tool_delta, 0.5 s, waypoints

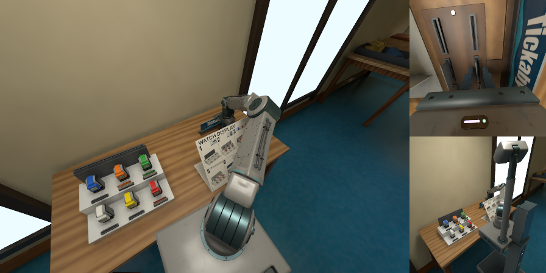R 142 752 748, 0 100 0, -55 0 84, 22. Base. Camera 787, 0 74 67, 100 0 0

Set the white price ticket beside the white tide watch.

R500500497500500501478 B500500499
